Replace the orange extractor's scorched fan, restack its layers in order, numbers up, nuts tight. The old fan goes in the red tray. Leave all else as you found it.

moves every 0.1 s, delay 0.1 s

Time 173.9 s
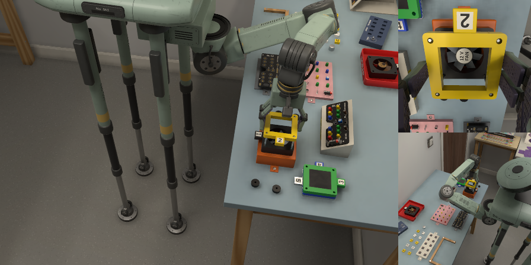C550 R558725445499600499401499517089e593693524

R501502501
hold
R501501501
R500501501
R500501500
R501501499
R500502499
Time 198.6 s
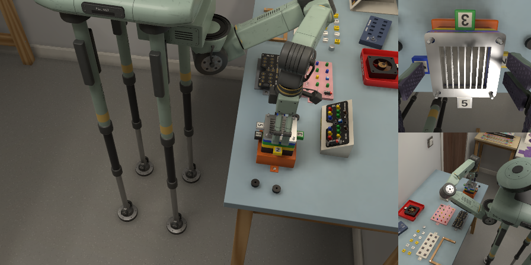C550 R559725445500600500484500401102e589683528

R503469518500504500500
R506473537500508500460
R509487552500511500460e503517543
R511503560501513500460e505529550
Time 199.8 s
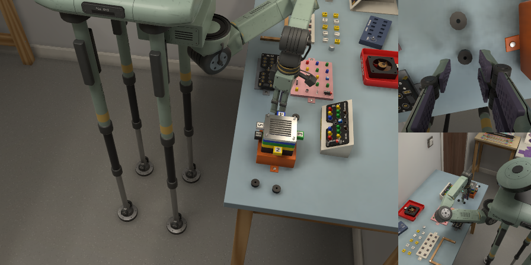C550 R565743481499600500459500409034e585701567

hold
hold
R500508499
R500516499
R500518500
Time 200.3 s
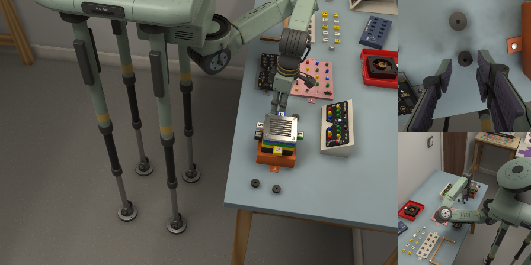C550 R565745481499600500459500409034e585702567

R500515500500500499484
R500509500
hold
hold
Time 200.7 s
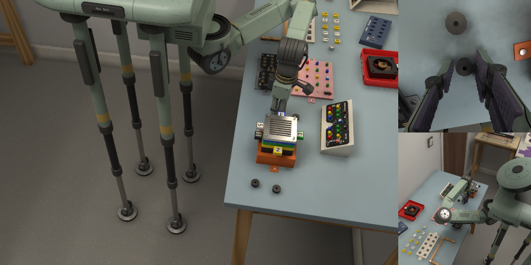C550 R565750481500600500459500409023e586703568

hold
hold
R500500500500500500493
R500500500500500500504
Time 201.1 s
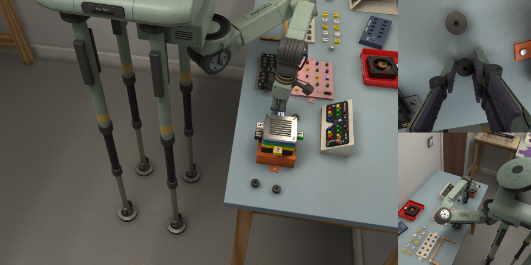C550 R565750481500600500459500409022e586703568

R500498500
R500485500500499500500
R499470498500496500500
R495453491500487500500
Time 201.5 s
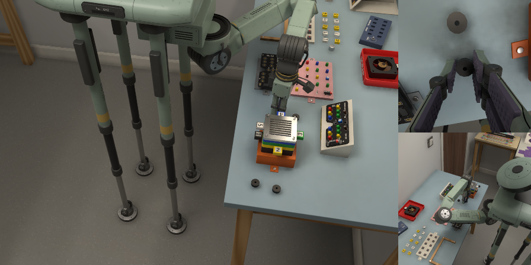C550 R564742480500600500463500407023e585700567

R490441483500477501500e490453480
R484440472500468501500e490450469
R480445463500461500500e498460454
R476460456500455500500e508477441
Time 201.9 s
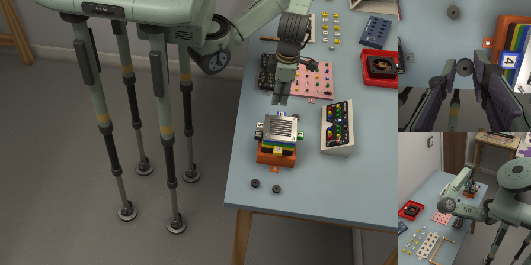C550 R558718468501600500510500401022e582681554

R475477455500454500500e508486442
R481498466500462500500e506494459
R490513482500475500500e506503480
R497514494499487501500e506508493
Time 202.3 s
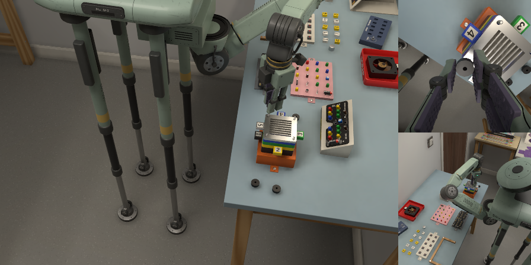C550 R551717456501600501553500415022e585678537

hold
hold
R500500500
hold
hold
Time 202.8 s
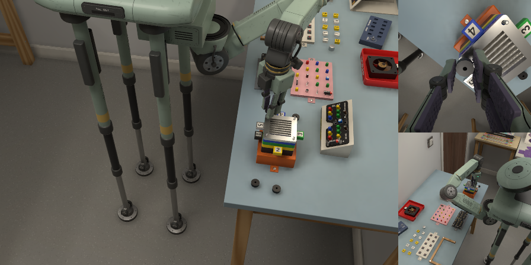C550 R551718456500600500556500417022e586679536

R500501500500485500500
R500503501500472499500
R500504501500477499500
R500504500
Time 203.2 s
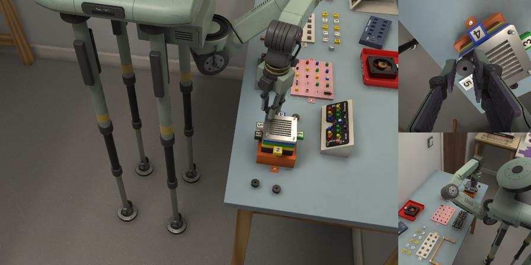C550 R551720456501600500576500436022e582674539

R501504499e503504500
R500503500
R500502500
hold
